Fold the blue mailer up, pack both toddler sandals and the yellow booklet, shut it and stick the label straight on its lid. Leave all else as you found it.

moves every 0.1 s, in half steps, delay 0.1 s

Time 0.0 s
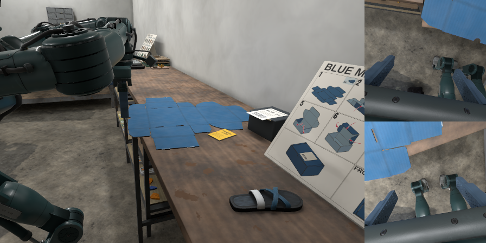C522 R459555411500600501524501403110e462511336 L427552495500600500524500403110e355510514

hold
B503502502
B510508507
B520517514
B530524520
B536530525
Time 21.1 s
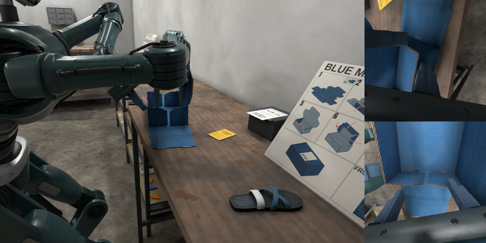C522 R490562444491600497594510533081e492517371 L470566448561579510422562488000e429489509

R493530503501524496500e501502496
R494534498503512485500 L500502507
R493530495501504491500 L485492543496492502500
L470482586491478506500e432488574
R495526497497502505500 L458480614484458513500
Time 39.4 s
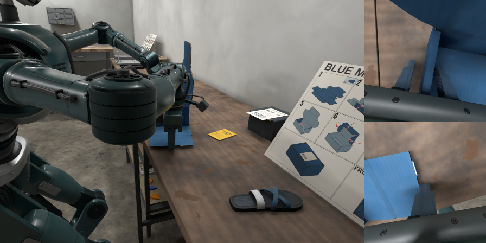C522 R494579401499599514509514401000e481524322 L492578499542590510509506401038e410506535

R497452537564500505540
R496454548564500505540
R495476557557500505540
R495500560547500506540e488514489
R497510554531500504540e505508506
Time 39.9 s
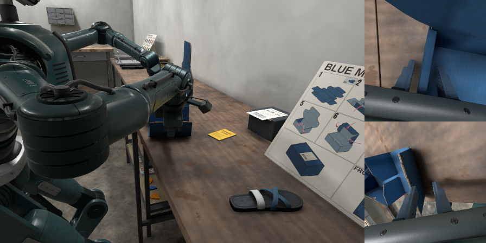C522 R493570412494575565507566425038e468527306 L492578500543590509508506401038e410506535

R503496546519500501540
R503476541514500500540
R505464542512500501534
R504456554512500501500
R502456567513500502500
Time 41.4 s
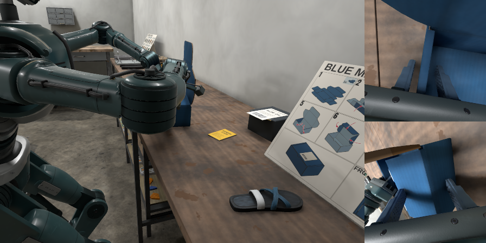C522 R492565450494577564508564424075e489523340 L492578499543590510509507401038e410506535

R506528502441506486500e521446590
R510526500440508478492e514446600
R514526497442508467500e504444603
R517526497448508462493
R516524494454506458500
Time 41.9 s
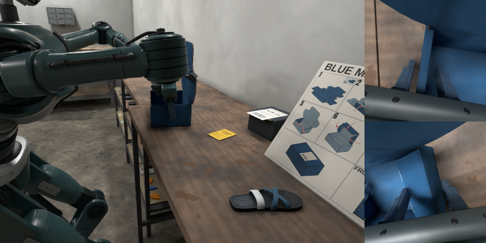C522 R494571450515597521510520403055e492512361 L492578499542590510509507401038e410506535

R516524491460502460491
R517520490472500463500
R516516487486498468486
R510510485496498481500
R506508485502500494490
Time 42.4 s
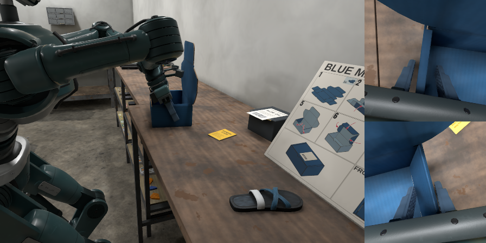C522 R497575447547588497510491401030e489505379 L492578499542590510509507401038e411506534

R504506483507502500490
R503502482511502502484
R502500487511500502500
R503502492506500502500e502494480
R505504493
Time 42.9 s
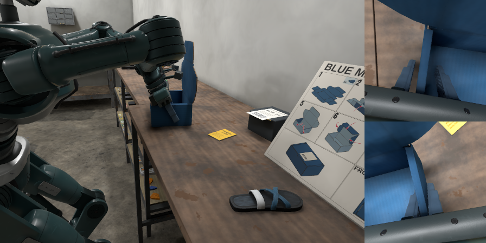C522 R497575444547588505511500401011e490505372 L492578498542590510509507401038e411506534

hold
hold
R501510498499498502500
R501514503499494502500
R501520503
R499526502
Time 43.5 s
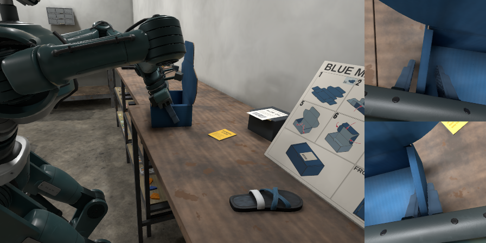C522 R498576445547588506513499401010e490505372 L492578498542590511509508401038e411506534

R500532500501500503497
R500538500501500503509
R500538500
hold
hold
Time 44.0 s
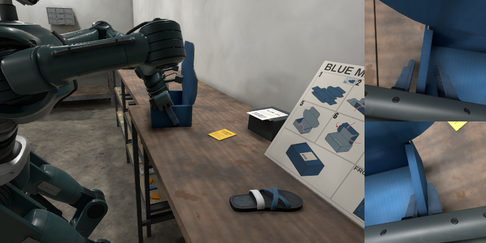C522 R497578445546589507513501401010e491507372 L492578499543590511509507401038e411506534

R501532498
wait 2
R500538500
R502544501497498498528
R501546498
R502546497493500495500
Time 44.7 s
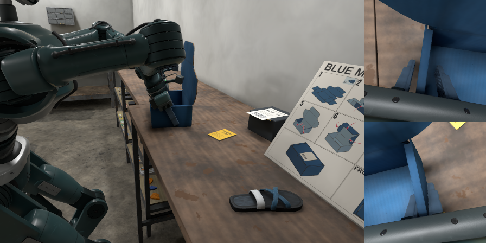C522 R497579445545589507514501401020e491507372 L492578499543590511509507401038e411506534

R504546491486500493500
R505546489480500491500
R505546489482500490500
R505546493488500492500
hold
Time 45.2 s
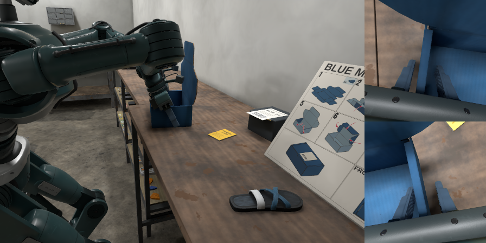C522 R497579444545589499514492401038e490507375 L492578499543590511509507401038e411506534

hold
R504518498e496496517 L499508504
R501486498 L499488502
R493436500 L492452502
R482390495 L484412499501504496500e465458508
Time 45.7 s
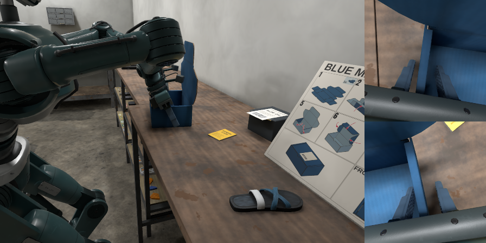C522 R497576443545589496514488402038e489503376 L492577499542590510509507401038e409504535

R478382468 L476392503502514501500
R486402437501500498534 L479396512505528506497
R498438401499500504500e490468391 L486424534510550514500
R506468375499502512500e487492360 L489450551512566521497
R511486364501502516500e478514346 L493470559514574522500
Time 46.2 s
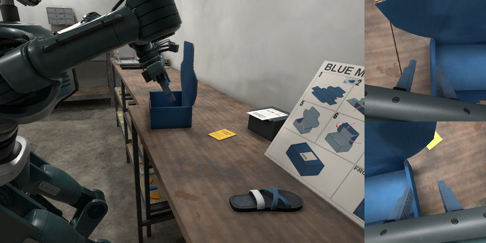C522 R494551427546589496514489402057e486492352 L486552504538592503480511403033e399497537

R514490364502500518500e463528346 L494478561516576523497
R525498369502500521500e454544356 L492480560517576521500
R543508374501502523500e448552374 L492480560517576521500
R563520383501502523500e451552403 L493480563516576523500
R578526394501502523500e458544430 L492478568516574523500
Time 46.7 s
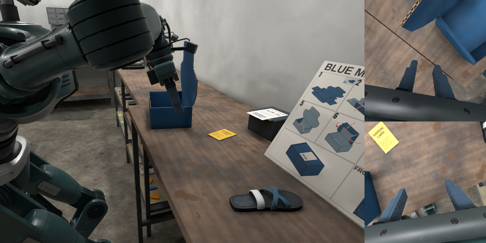C522 R501550395532595497514493401072e477500321 L484546518519598496425512435030e401497537

R583528397502502521500 L493476570514568519500
R583528397502502521500 L496478565511558515497
R583526397502502521500 L497488539508534510497
R586528397502502518500 L500496514
R586528397501500516500e507508505
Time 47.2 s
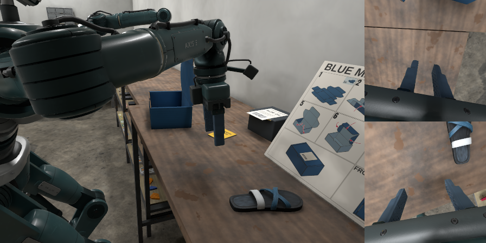C522 R523556366511599499514498401072e469510309 L482540534501600499401501485027e407497533

R580536402501500513500e517500517
R558562430500502510500e519510518
R533582462 L500502500
R516560484
hold
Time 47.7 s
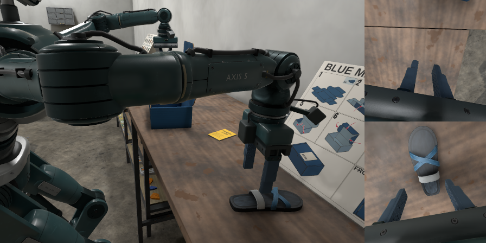C522 R540570345500600501513501401072e472514311 L482540534501600500401501485027e407497533

hold
hold
hold
hold
R501520498
R502538497500502500500
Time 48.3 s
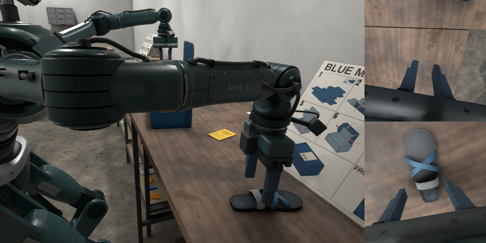C522 R541573345500600500513500401072e473514312 L482540534501600500401501485027e407497533

R501544496
R499534497500502500500
R499520497
hold
hold
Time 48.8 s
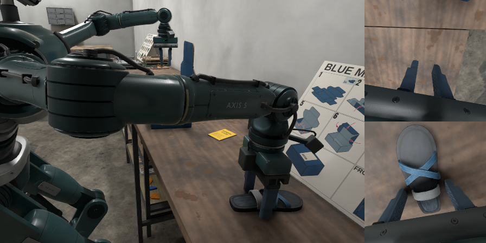C522 R541582344500600500512500401072e473517312 L482540534501600500401501485027e407497533

R500500500500500500462
hold
hold
hold
hold
